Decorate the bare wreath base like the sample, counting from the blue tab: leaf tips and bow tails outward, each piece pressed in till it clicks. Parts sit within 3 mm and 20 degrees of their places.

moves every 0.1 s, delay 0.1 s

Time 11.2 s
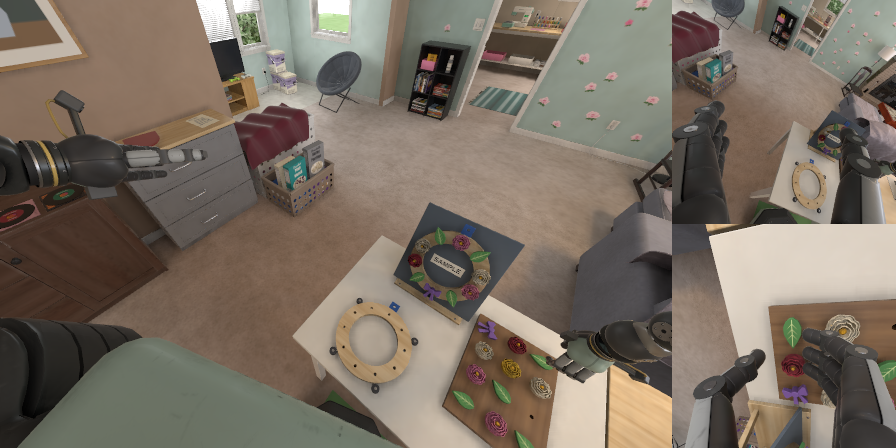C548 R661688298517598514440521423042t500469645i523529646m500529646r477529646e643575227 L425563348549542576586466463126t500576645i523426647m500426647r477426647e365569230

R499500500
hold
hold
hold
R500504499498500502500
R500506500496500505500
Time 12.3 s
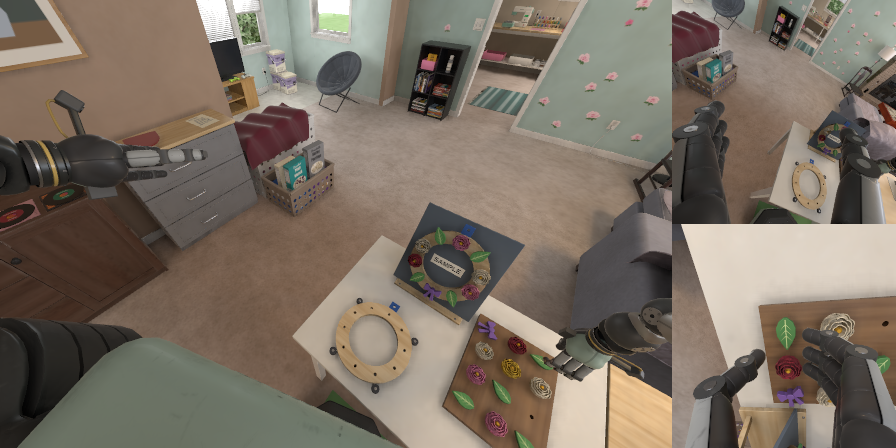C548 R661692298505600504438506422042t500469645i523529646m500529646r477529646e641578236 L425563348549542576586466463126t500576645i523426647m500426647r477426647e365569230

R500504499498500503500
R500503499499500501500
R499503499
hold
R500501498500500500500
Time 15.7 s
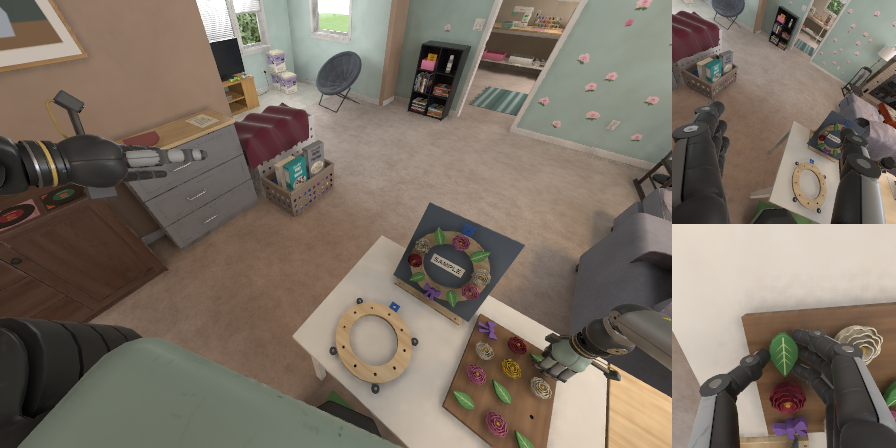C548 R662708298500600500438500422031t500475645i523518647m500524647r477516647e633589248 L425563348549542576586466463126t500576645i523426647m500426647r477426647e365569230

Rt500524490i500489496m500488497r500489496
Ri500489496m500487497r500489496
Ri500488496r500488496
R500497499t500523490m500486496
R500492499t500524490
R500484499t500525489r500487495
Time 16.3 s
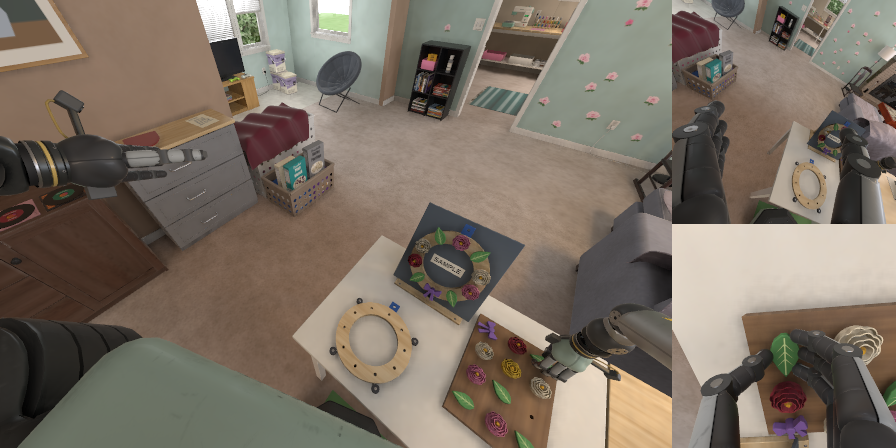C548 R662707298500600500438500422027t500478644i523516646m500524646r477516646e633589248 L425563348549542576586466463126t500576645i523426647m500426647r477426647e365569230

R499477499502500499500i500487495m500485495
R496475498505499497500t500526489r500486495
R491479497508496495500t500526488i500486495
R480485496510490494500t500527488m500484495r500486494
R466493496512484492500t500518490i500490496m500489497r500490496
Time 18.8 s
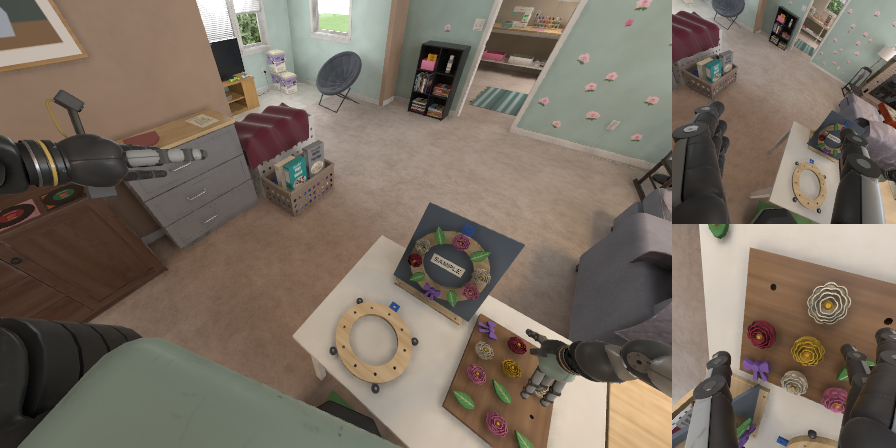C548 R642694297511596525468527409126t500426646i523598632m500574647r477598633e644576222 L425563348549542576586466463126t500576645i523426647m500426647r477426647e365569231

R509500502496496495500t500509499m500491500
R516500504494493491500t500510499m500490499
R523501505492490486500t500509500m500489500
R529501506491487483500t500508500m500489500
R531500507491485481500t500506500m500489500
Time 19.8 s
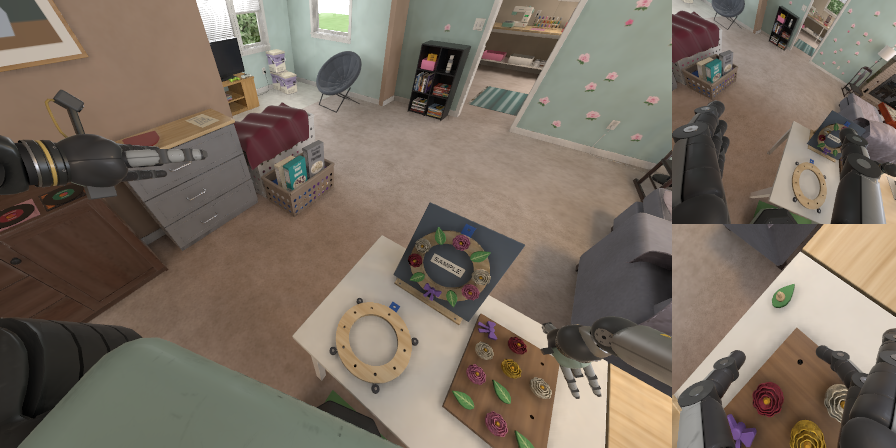C548 R667694303552584518517510402080t500446645i523603629m500543647r477602629e641580237 L425563348549542576586466463126t500576645i523426647m500426647r477426647e365569230

R532503505501482477500t500509500m500488500e498502504
R533503506503481478500t500509500m500488500e497510500
R531504504504482479500t500509500m500488500e495517495
R527503502505483481500t500509500m500493500e494521495
R521505501505486486500t500510500m500495500e493522498
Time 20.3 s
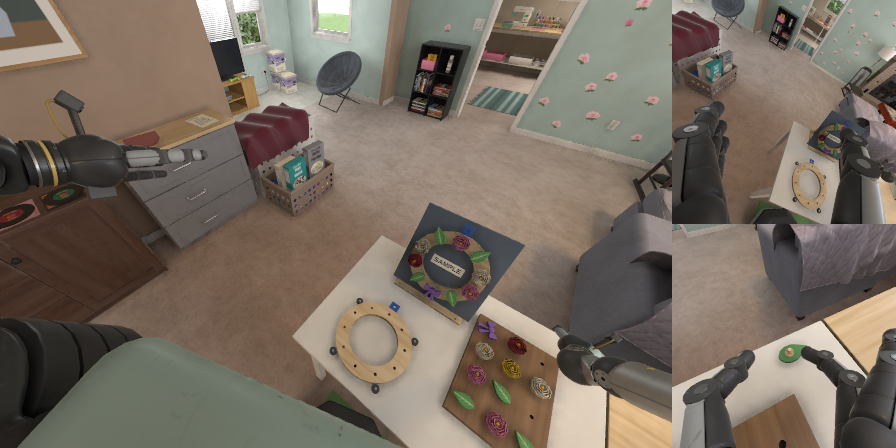C548 R685695307572557539550497413050t500458645i523603629m500526647r477602629e638585238 L425563348549542576586466463126t500576645i523426647m500426647r477426647e365569230

R512509501504491491500t500511500m500496500e491520501
R505513501t500512500e490519501
R501515500501498498500t500512500e491517501
R500513499t500502499m500496499
R499510499t500509497i500496503m500484494r500497503
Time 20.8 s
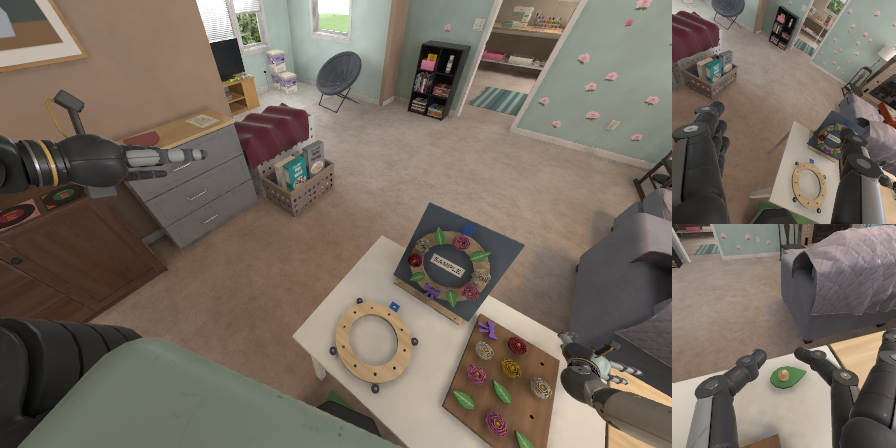C548 R692699308573544552561493421030t500472645i523603629m500519647r477602629e633596238 L425563348549542576586466463126t500576645i523426647m500426647r477426647e365569230

R500506499t500502500i500499500m500501500r500501500
R499505499t500504500i500501500m500504501
Rt500503501r500501499
R500501499t500506498i500499501m500491497r500499501
Rt500499500i500499501m500501500
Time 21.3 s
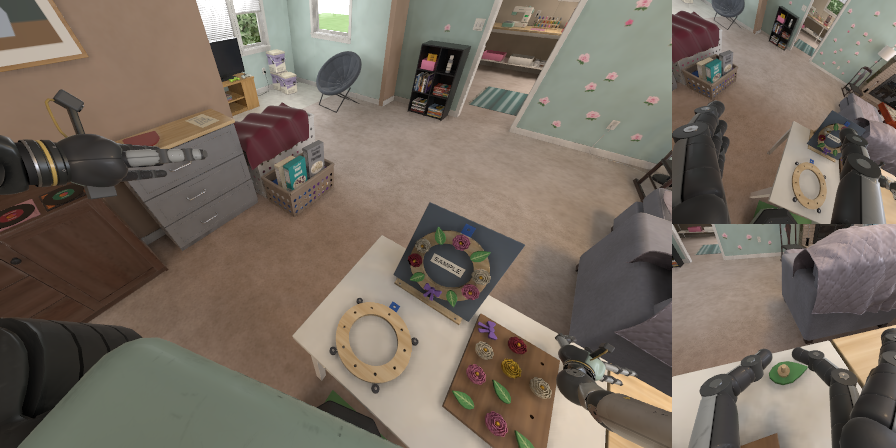C548 R692702308573544553561493421022t500478644i523602629m500518646r477602630e631599239 L425563348549542576586466463126t500576645i523426647m500426647r477426647e365569230

Rt500500501i500501500m500503501r500501499
hold
R501506499m500503501
R501513499r500502498
R501515500500501501500
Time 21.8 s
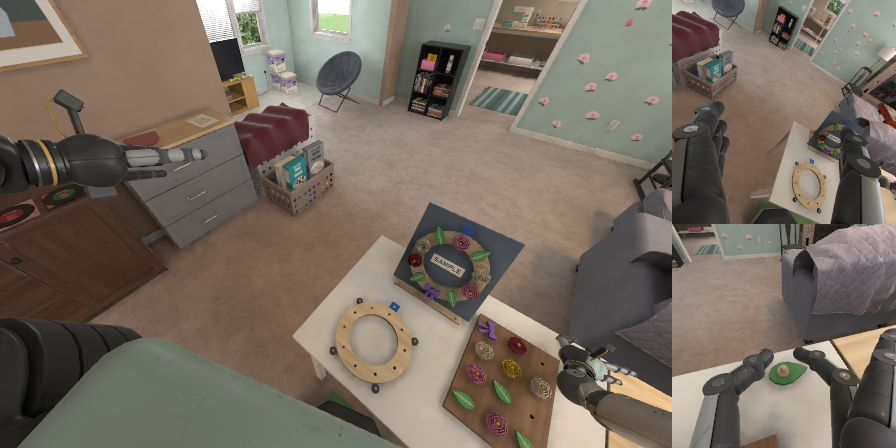C548 R692703308573544553561493421022t500479645i523602630m500519647r477601631e631600239 L425563348549542576586466463126t500576645i523426647m500426647r477426647e365569231

R501514500
R501512499
R499512499
R500509499
R500507499
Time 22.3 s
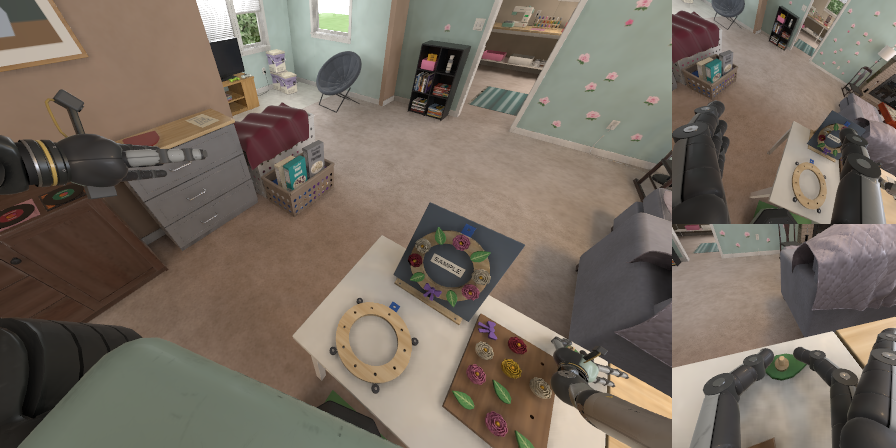C548 R692710308573544552561493421022t500479645i523601630m500519647r477601631e625607241 L425563348549542576586466463126t500576645i523426647m500426647r477426647e365569230

hold
hold
R500501499
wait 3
Rt500503500m500498500r500502498
Rt500506500m500495500
hold
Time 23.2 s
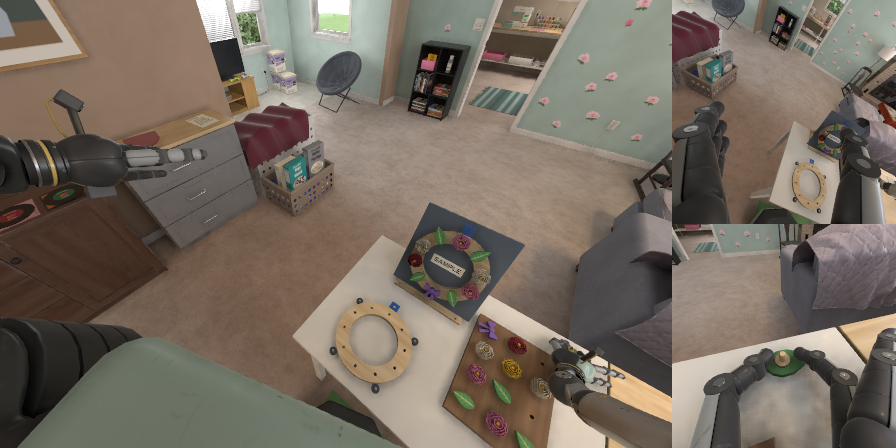C548 R692712308573544552561493421020t500480645i523601630m500518647r477601631e623609242 L425563348549542576586466463126t500576645i523426647m500426647r477426647e365569230

Rt500506500m500495500r500502498
Rt500506500m500495500
Rt500506500m500495500
Rt500502499m500498499
Rt500504498i500499500m500493497r500501499
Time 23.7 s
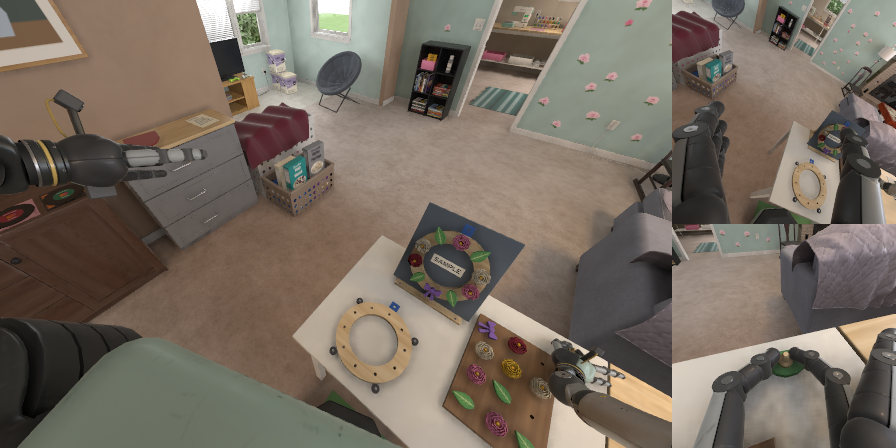C548 R692712308573544552561493421008t500487646i523601630m500512647r477600632e624609242 L425563348549542576586466463126t500576645i523426647m500426647r477426647e365569230

Rt500505497i500496503m500491496r500497502
Rt500506497i500494505m500491496r500495504
Ri500495504m500492497r500494504
Ri500497502r500497502
R500500499t500505498i500497502m500491497r500498501
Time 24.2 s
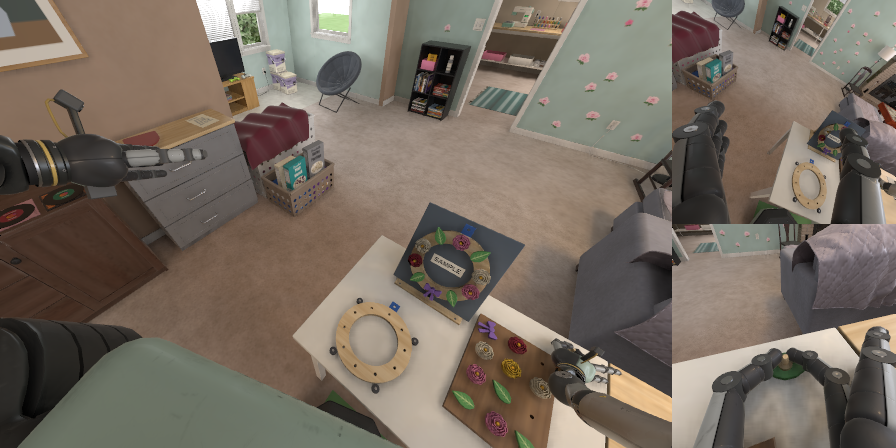C548 R692712308573544552561493421002t500490644i523593637m500509645r477591639e624609242 L425563348549542576586466463126t500576645i523426647m500426647r477426647e365569230

R501495499t500506498m500490496
R501487500i500499500m500493497r500501499
R500479500t500504499
R500475498t500498502i500515488m500503502r500517487
R500476496499502502500t500501502m500500502
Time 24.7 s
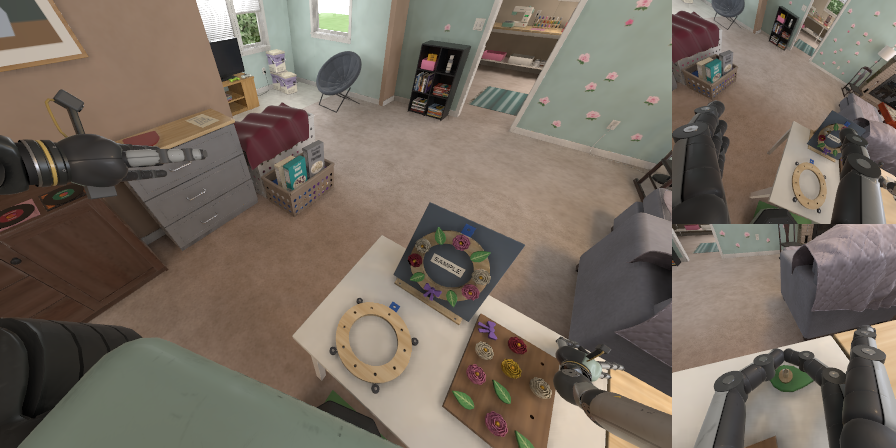C548 R692705308573544552560493421000t500492643i523585642m500506644r477585642e629603240 L425563348549542576586466463126t500576645i523426647m500426647r477426647e365569230

R498482492497505504500m500499502
R495490486494510508500m500499500
R493496479492514512500t500505498i500505496m500492497r500502498
R493498481493512512500t500510495i500501499m500484492r500498502
R497500491497506506500t500512494i500496503m500482491r500493505
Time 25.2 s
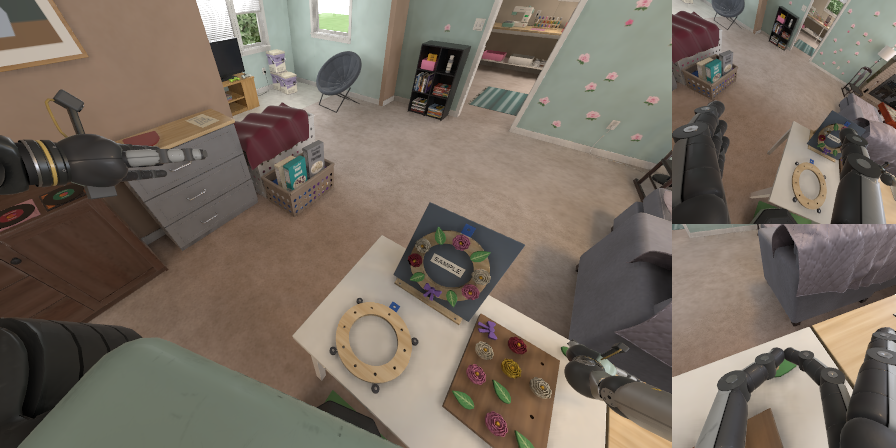C548 R690698300573558535548493413000t500492645i523599633m500506646r477600631e638589233 L425563348549542576586466463126t500576645i523426647m500426647r477426647e365569230

R499501498t500505498i500493506m500492497r500491507
Rt500502499i500494505m500497498r500494505
Rr500495503
R500499499t500500499i500499500m500498499r500499501
R500496499t500492500i500504497m500507500r500504497
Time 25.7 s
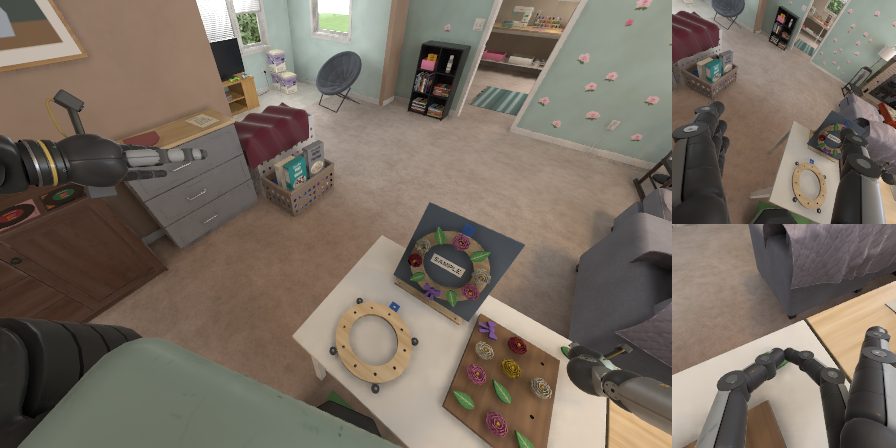C548 R690698299572561532546493411000t500492645i523592638m500507646r477590640e639588232 L425563348549542576586466463126t500576645i523426647m500426647r477426647e365569230

R500492500500502501500t500480501i500509493m500519501r500512490
R500486501501506503500t500476500i500509493m500524500r500509493
R500480501506512506500i500506495m500519500r500507494
R500475503514521509500i500504497
R501473503521529511500t500495500m500504500
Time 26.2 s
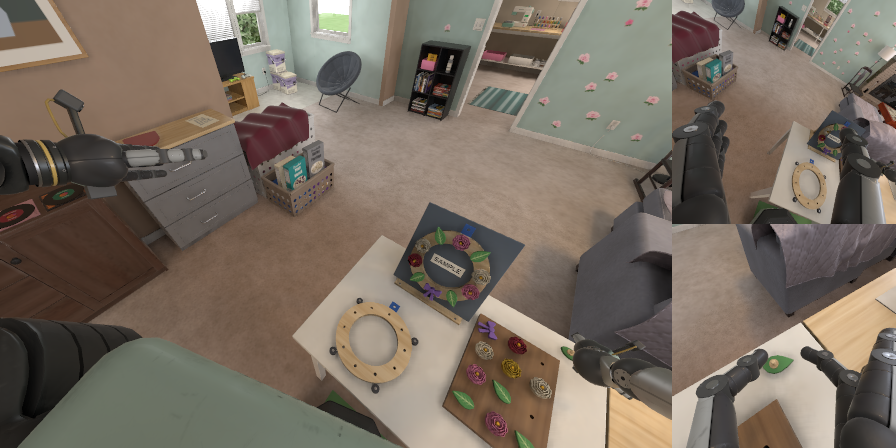C548 R690690300572564527533502406041t500470645i523601631m500529647r477596635e641584229 L425563348549542576586466463126t500576645i523426647m500426647r477426647e365569230

R501471503525534512500r500503497
R500470503527536512500
R500470503528538511500i500502498
R501473503528539509500r500505496
R501477503527540508500t500501500r500505496
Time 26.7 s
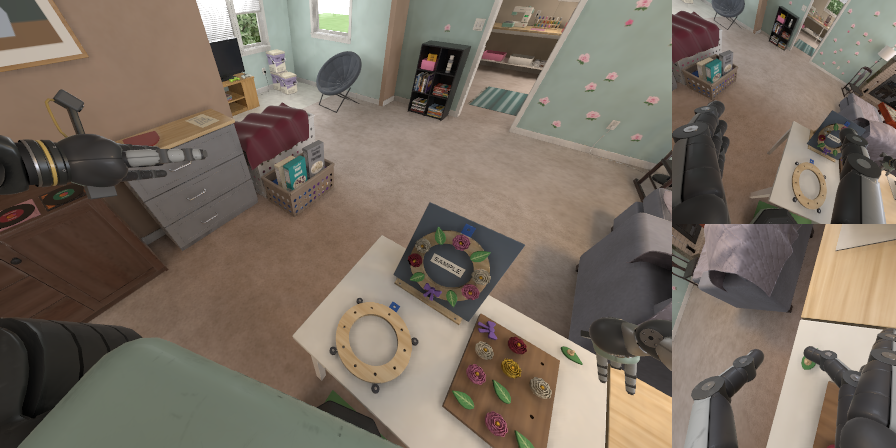C548 R690674302570570513467548419046t500467645i523601631m500531647r477595636e642583225 L425563348549542576586466463126t500576645i523426647m500426647r477426647e365569231

R501481503527540507500
R500487504527541505500r500504496
R500493503526541503500r500504497
R500497503525541502500e491512523
R501499503525542501500r500504496
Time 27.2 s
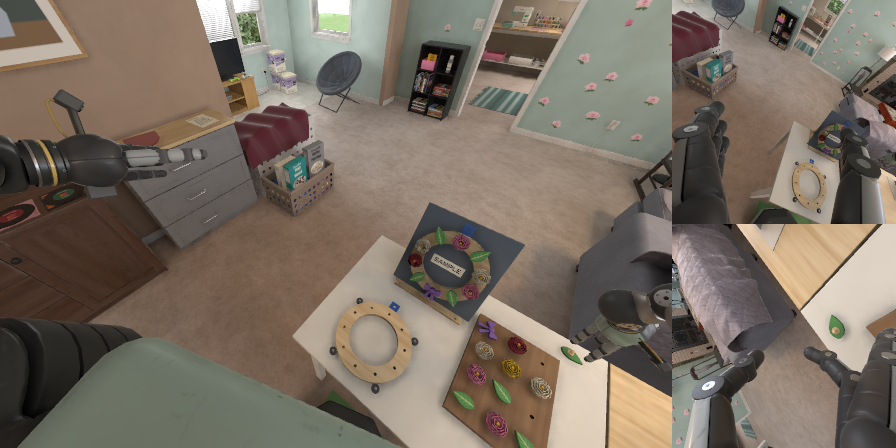C548 R690667303566575498425566494045t500468645i523601631m500531647r477600631e639588231 L425563348549542576586466463126t500576645i523426647m500426647r477426647e365569230

R501500504525542499500r500502498
R500501503525543498500
R500500503524542496500
R501500503523542495500
R501501503523542494500
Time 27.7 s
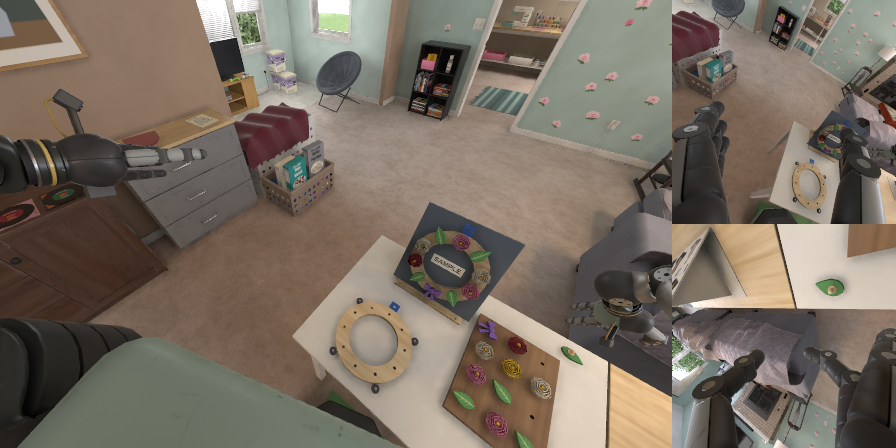C548 R691666305560578483456550574045t500468645i523601631m500531647r477603629e633595242 L425563348549542576586466463126t500576645i523426647m500426647r477426647e365569230

R501500503522542492500
R501500503521543491500
R501500503521542490500
R500501502519537489500
R500500501515530490500
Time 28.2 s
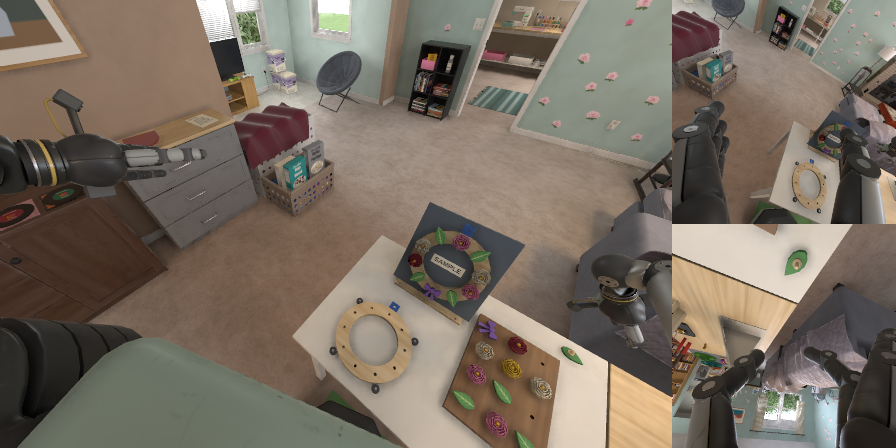C548 R691666306553579469533515593045t500468645i523601631m500531647r477603629e626598253 L425563348549542576586466463126t500576645i523426647m500426647r477426647e365569230

R500500500509518494500
R500500499504508497500
R500501499502503499500
hold
hold
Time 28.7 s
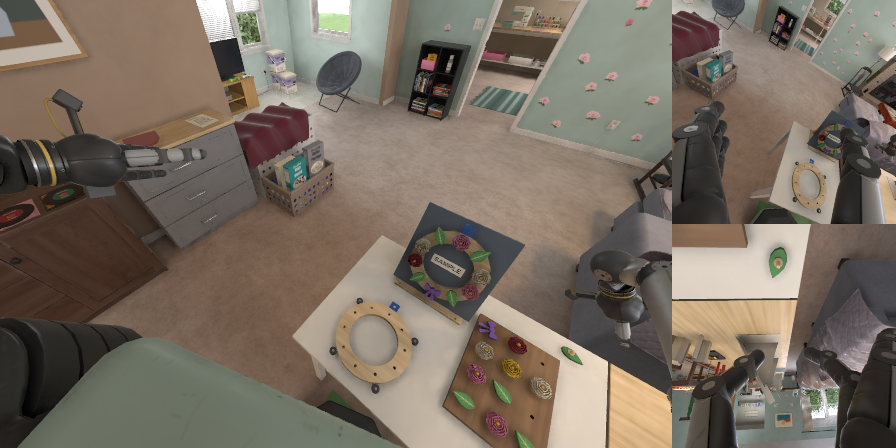C548 R691666307551579466555500583045t500468645i523601631m500531647r477603629e624599255 L425563348549542576586466463126t500576645i523426647m500426647r477426647e365569230

hold
R500503499 L500503499
R500508499e500507501 L500509498e499506502
R500515499e500515501 L499515498e499514503
R500521499e500520501 L499521499e499520503
R500525500e500521501 L500525499e500521501
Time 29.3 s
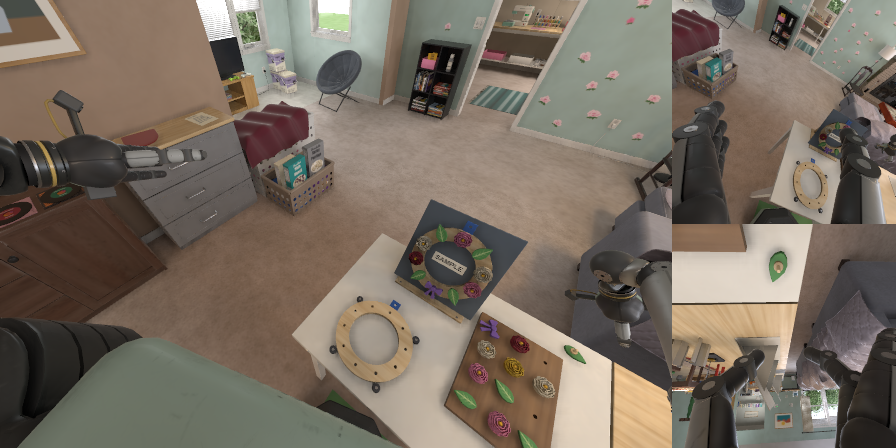C548 R691667307551579466555500583045t500468645i523601631m500531647r477603629e624598255 L425563348549542576586466463126t500576645i523426647m500426647r477426647e365568230

R499528500e499521501 L500528499e500522499
R499524499e500519501 L500524499e500519501
R500520498e500519501 L500521498e499518502
R501519499e501519501 L500520498e499519503
R500521499e500520501 L499521498e499520503
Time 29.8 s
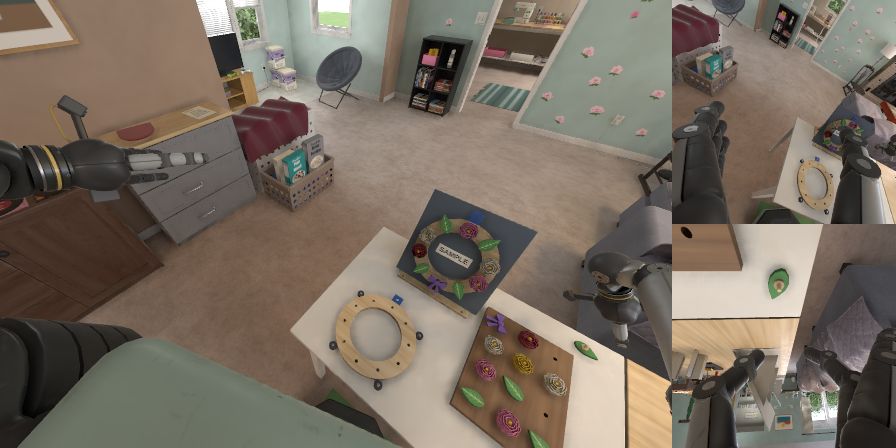C548 R691668307551579466555500583045t500468645i523601631m500531647r477603629e624598255 L425565348549542577586466463126t500576645i523426647m500426647r477426647e365568229

R500521499e500520501 L499520499e499519503
R500522499e500521501 L500522499e499520503
R500522499e500521501 L500523499e499520503
R500523499e500521501 L500523499e499521503
R500522499e500520501 L500522499e499520503
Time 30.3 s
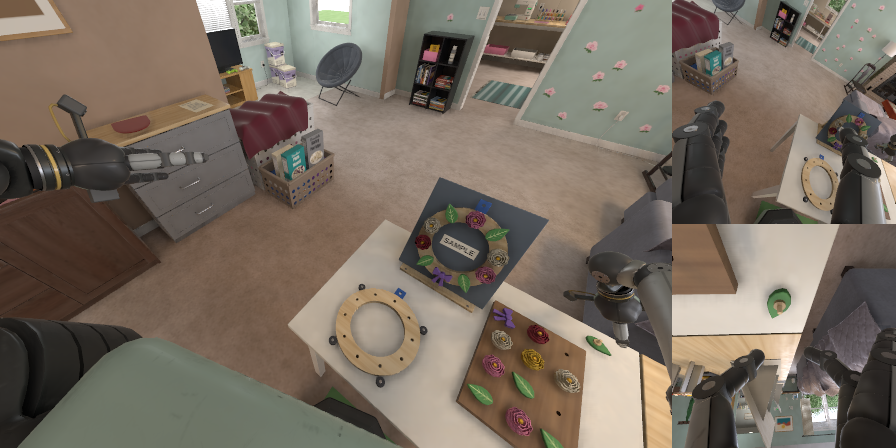C548 R691668307551579466555500583045t500468645i523601631m500531647r477603629e624598255 L425565348549542576586466463126t500576645i523426647m500426647r477426647e365568229

R499521499e500520501 L500521498e499519503
R499517499e501520500 L499517498e498518504
R500510499e501515500 L499510499e498513506
L500504499
hold
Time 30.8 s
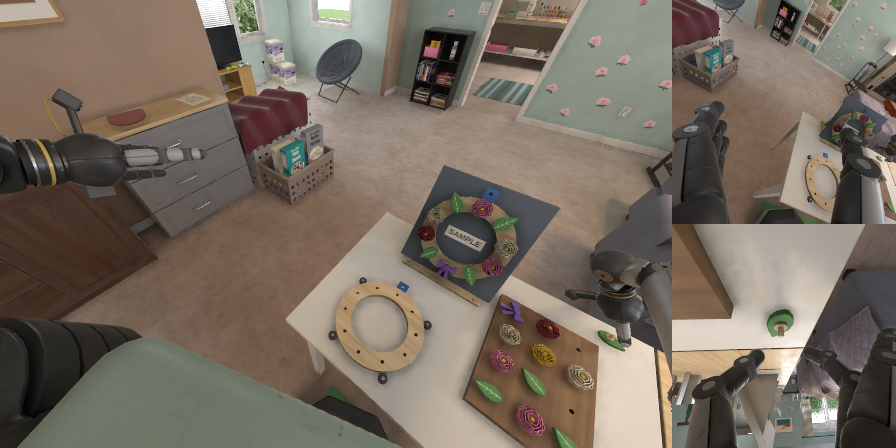C548 R691666307551579466555500583045t500468645i523601631m500531647r477603629e624598255 L425563348549542576586466463126t500576645i523426647m500426647r477426647e365568230

hold
hold
hold
R500507499500503500500
R500512498500507499500
R500514498500509499500
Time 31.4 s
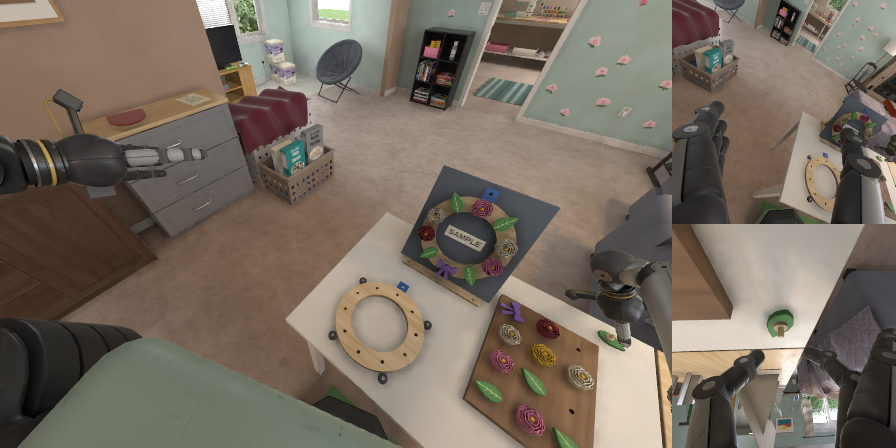C548 R691666307551579466556500583045t500468645i523601631m500531647r477603629e624599256 L425563348549542576586466463126t500576645i523426647m500426647r477426647e365569230

R501513498500509500500
R500513498500507500500
R501512498500506500500
R500511498500504500500
R500509499
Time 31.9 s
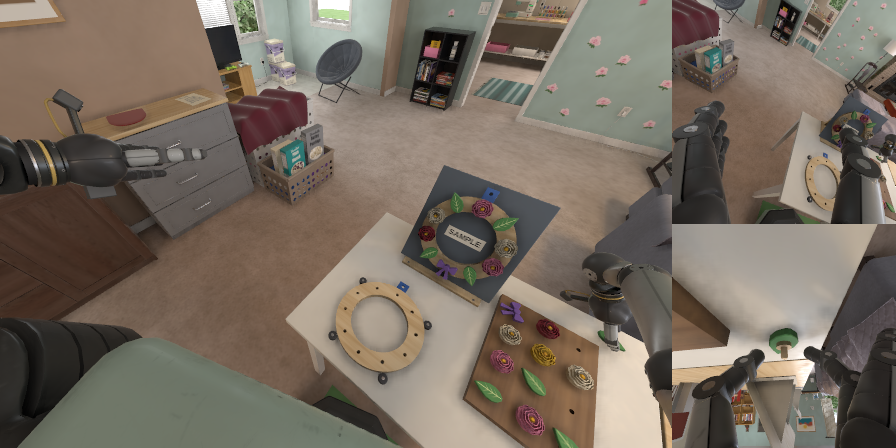C548 R691674306545579457568501573045t500468645i523601631m500531647r477603629e620595264 L425563348549542576586466463126t500576645i523426647m500426647r477426647e365569230

R500508500
R501505499
hold
hold
hold
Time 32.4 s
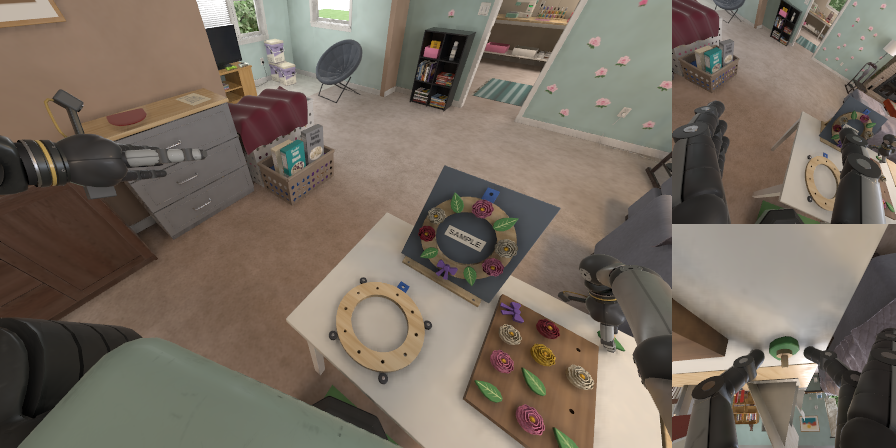C548 R692676306544579457570501572045t500468645i523601631m500531646r477603629e619595267 L425563348549542576586466463126t500576645i523426647m500426647r477426647e365569230

R501504499499500501500t500504500i500502498m500497500
R501503499t500505500m500495500
R500503499499500501500t500505500
Rt500505500i500502498
Rt500505500m500496500
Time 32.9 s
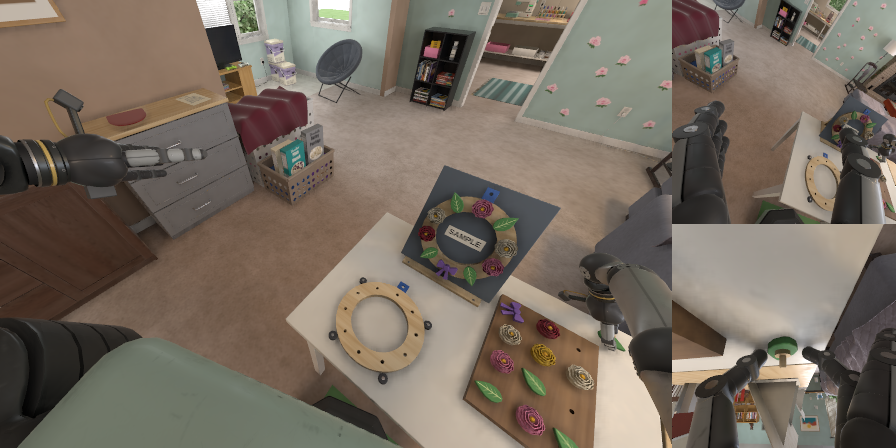C548 R692676306543578455570502572039t500472645i523601631m500528646r477603629e617593269 L425563348549542576586466463126t500576645i523426647m500426647r477426647e365569230

Rm500496500
Rt500503500m500496500
Rm500496500
Rm500496500e501503497
hold
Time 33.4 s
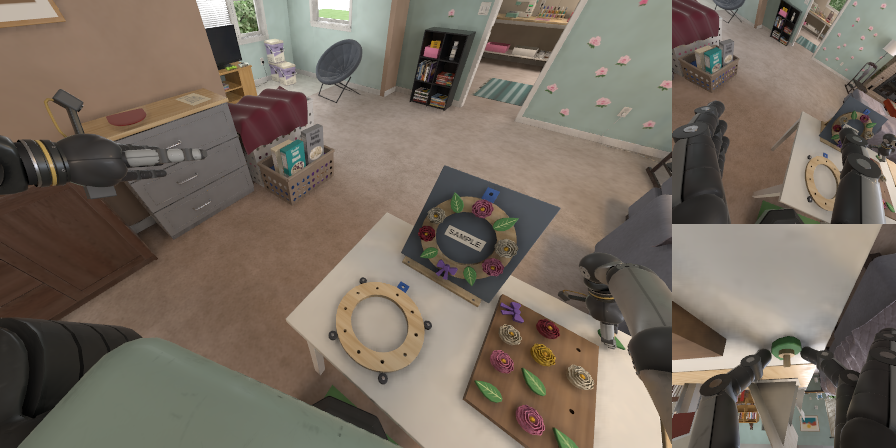C548 R692676306543578455570502572033t500476645i523600631m500527646r477603629e617593269 L425563348549542576586466463126t500576645i523426647m500426647r477426647e365569230

R499502497m500499500
R500500497t500503499i500502498m500495499r500499501
R500497497t500507498i500499500m500490498r500494505
R500494498t500508498i500496504m500489497
R499492499t500504499i500495504m500495499r500494505
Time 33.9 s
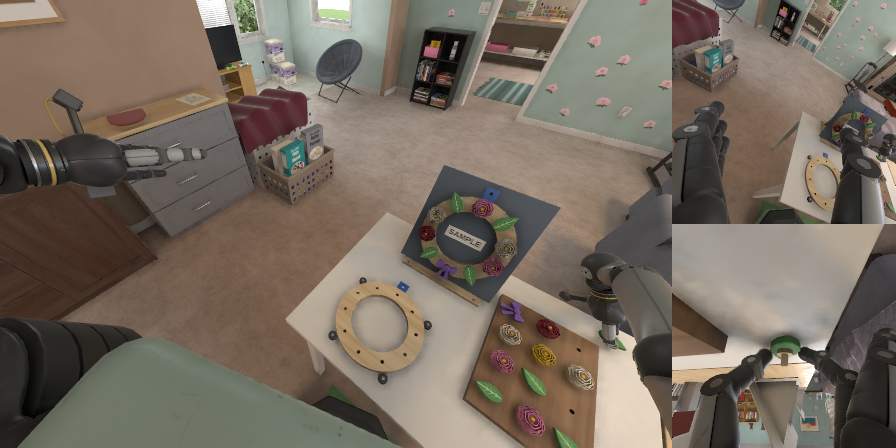C548 R691675305543578455570503572026t500479644i523598633m500522646r477600631e618594267 L425563348549542576586466463126t500576645i523426647m500426647r477426647e365569230

R499493499t500503500m500498500r500494505
R500495499t500495501i500506495m500504502r500505496
R500498499i500507494
R500499499t500495501i500507494
hold
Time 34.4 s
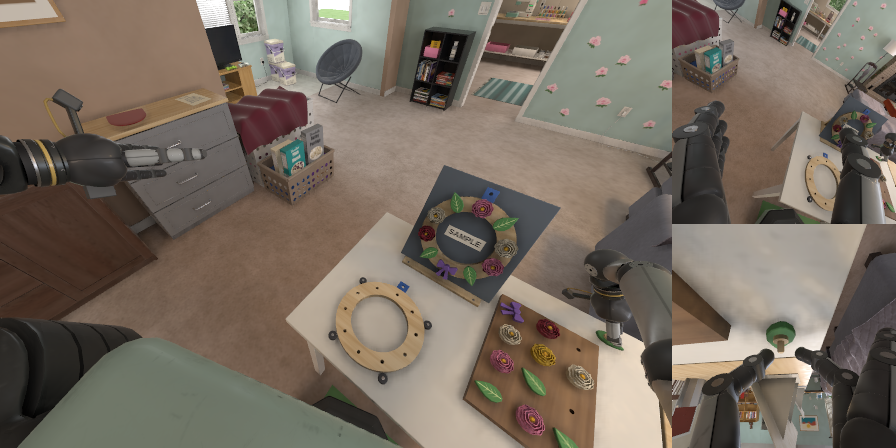C548 R691672306543578455570503572023t500480644i523599632m500520646r477600632e619594266 L425563348549542576586466463126t500576645i523426647m500426647r477426647e365569230

Ri500503497
Rt500498501i500503497m500501501
Rt500491503m500511503
Rt500471505m500524504
Rt500457502m500541501
Rt500458499m500541498
Rt500471496m500527497
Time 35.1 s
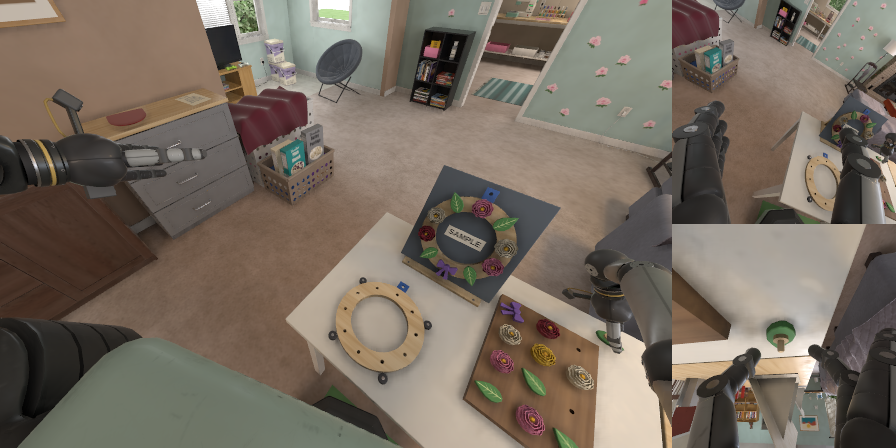C548 R691672305543578455570503572070t500456650i523600631m500544651r477602630e620594265 L425563348549542576586466463126t500576645i523426647m500426647r477426647e365569230

Rm500515496
Rt500491497
Rt500494498m500504499
Rt500499499i500502498m500498500
Rt500505499m500494500
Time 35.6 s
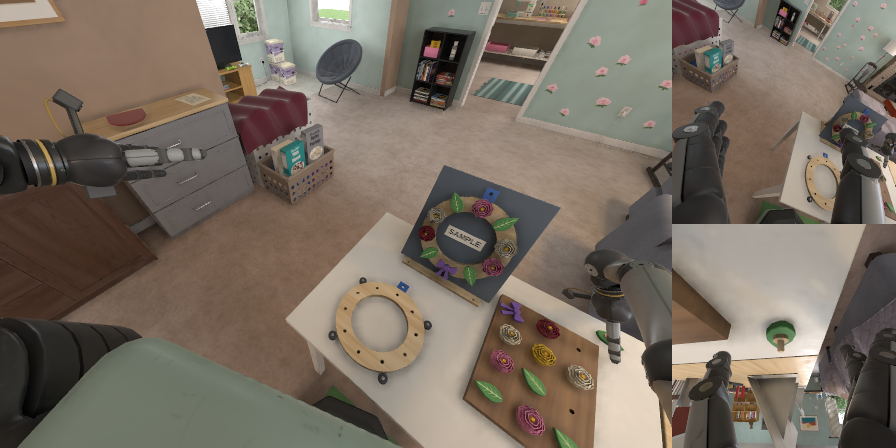C548 R691672305543578455570503572126t500426646i523600631m500573647r477602630e620594265 L425563348549542576586466463126t500576645i523426647m500426647r477426647e365569230

Rt500509499m500490500
Rt500510499m500490500
R499501499t500510499i500503497m500490499
R499501499501500499500t500508500m500490500
R499501499t500507500m500489500
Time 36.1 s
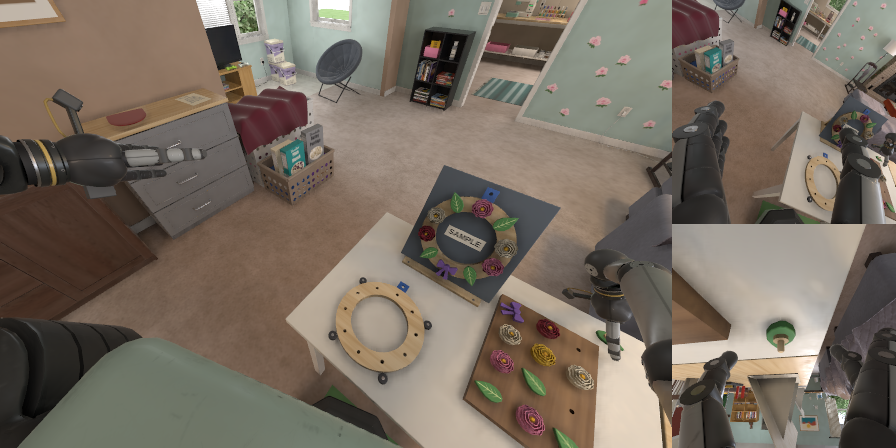C548 R691672306543578455570503572106t500437645i523599632m500560647r477602630e620594265 L425563348549542576586466463126t500576645i523426647m500426647r477426647e365569230

Rt500506500m500489500
R499501499t500507499m500488498
R498501499501500500500t500507500m500489494
Rt500508499m500489489
R499501498t500508500m500489487
